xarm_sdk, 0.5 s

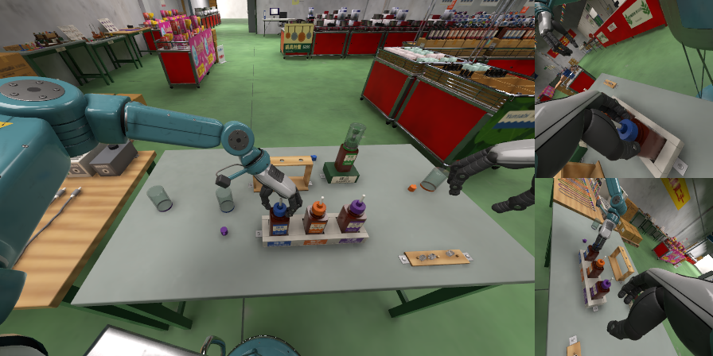R 437 -311 1093, 0 0 -100, 57 82 0, 44, tips 14 17 124, 24 76 125, 6 76 126. L 445 48 941, 0 1 -100, 6 100 1, 41, tips 15 -19 124, 24 -75 126, 6 -75 125. Base. Head 12 45. Camera 157 17 1341, 70 15 -70, 21 -98 0
right.set_servo_cartesian([436.8, -311.0, 1093.0, 179.8, 0.0, 145.0])
right.set_gripper_position(391)
right.move_thumb(14.4, 17.1, 124.0)
right.move_index(24.0, 76.5, 125.3)
right.move_middle(5.8, 76.0, 125.7)
left.set_servo_cartesian([444.8, 47.6, 941.2, 179.7, 0.2, 176.6])
left.set_gripper_position(363)
left.move_thumb(15.0, -18.9, 124.5)
left.move_index(24.3, -74.9, 125.6)
left.move_middle(6.3, -74.8, 125.3)
base.move(0.0, 0.0, 0.0)
head.move(12.0, 44.6)

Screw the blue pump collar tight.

right.set_servo_cartesian([436.9, -311.0, 1093.0, 179.9, 0.0, 145.0])
right.set_gripper_position(395)
right.move_thumb(14.6, 17.2, 124.1)
right.move_index(24.6, 76.4, 125.3)
left.set_servo_cartesian([444.1, 47.8, 941.1, 179.7, -0.1, 206.8])
left.set_gripper_position(364)
left.move_thumb(14.8, -19.0, 124.5)
left.move_index(24.3, -74.7, 125.6)
left.move_middle(6.3, -74.1, 125.2)
base.move(0.1, 0.1, 0.0)
